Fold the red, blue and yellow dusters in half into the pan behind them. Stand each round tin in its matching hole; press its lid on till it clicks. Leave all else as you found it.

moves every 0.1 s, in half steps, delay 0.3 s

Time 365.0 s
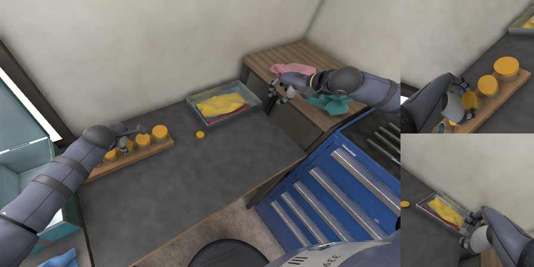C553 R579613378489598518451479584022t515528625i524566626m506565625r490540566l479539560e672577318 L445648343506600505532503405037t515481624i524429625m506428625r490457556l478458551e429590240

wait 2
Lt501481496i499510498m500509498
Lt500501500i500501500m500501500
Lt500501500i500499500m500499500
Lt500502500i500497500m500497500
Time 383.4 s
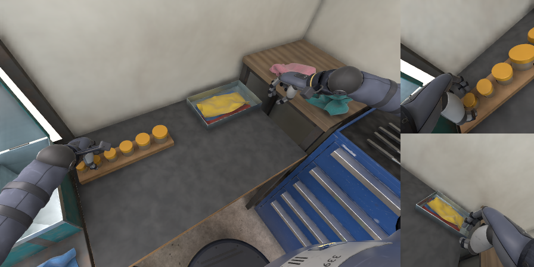C553 R579613378489598518451479584022t515528625i524566626m506565625r490540566l479539560e672577318 L421650329503600504539502408046t515484624i524423625m506423625r490460564l479461558e426584226

L509456496499500502500
L520454488496498503500
L520464488
L510482494
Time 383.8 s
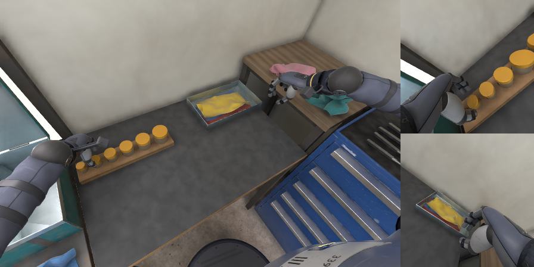C553 R579613378489598518451479584022t515528625i524566626m506565625r490540566l479539560e672577318 L422643329503600503539502408046t515484624i524423625m506423625r490460566l478461560e425582225

hold
L500500500
hold
Rt500492500i500507500m500508500 L513490493499498502500t500508500i500492500m500491500
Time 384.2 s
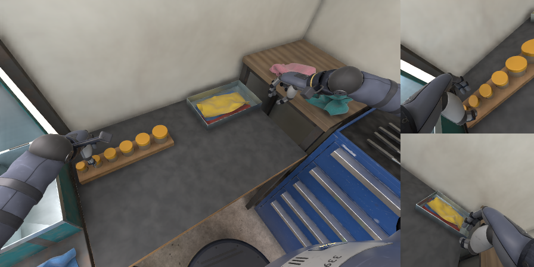C553 R580613378489598518451479584022t515528625i524566626m506565625r490540566l479539560e672577318 L425639327502600502540501408046t515484624i524423625m506423625r490460566l478461560e425581224

Rt500484500i500516500m500517500 L534474480498496504500t500517500i500483500m500483500
Rt500477500i500523500m500522501 L548464471496494503500t500521500i500477500m500476500
Rt500474500i500525500m500526500 L550460468496494503500t500520498i500480498m500479500
Rt500475499i499523499m500526500 L546460470499494502500t500514498i500488498
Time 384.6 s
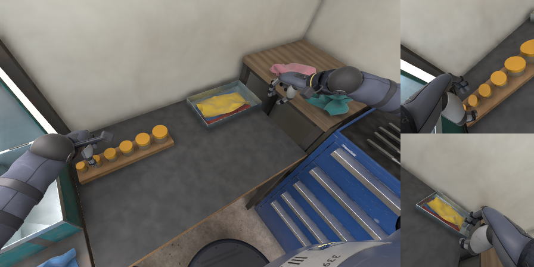C553 R579613378489598518451479584036t515521625i524573626m506573625r490540566l479539560e672577318 L428636325501600502541501409061t515491625i524415626m506415625r490460566l478461560e425580222

Rt500482498 L541460470502496501500
Ri500508498 L541460470504496502500
L541460468505494503500
L541460468507494504500
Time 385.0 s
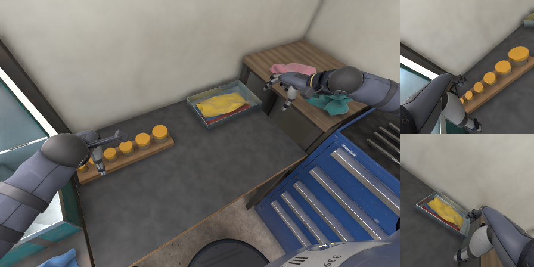C553 R579613378489598518451479584096t515489623i523604625m506605626r490540566l479539560e672577318 L439626318499600502545502411096t515512623i524394624m506394625r490460566l478461560e425577218

Ri500503499 L541462468507496504500
L538466468507496504500
L534468471507496504500
L526474478507496504500
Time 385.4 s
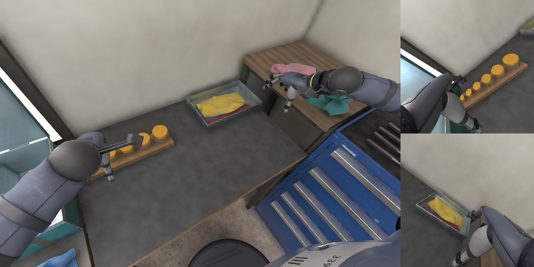C553 R580613378489598518451479584096t515488623i524602625m506606626r490540566l479539560e672577318 L447619312496600507548508413096t515513623i524394624m506394625r490460566l478461560e425575214

L518484485505498503500
L509492491
hold
hold
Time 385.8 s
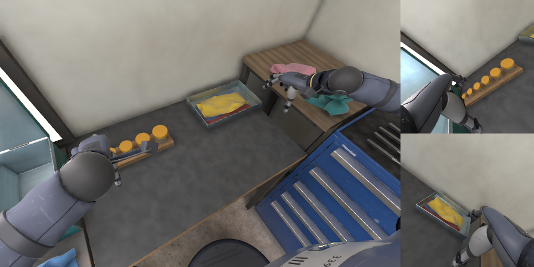C553 R580613378489598518451479584096t515487623i524604625m506606626r490540566l479539560e672577318 L453613307493599512550514415096t515513623i524394624m506394625r490460566l478461560e425573211

hold
hold
hold
hold
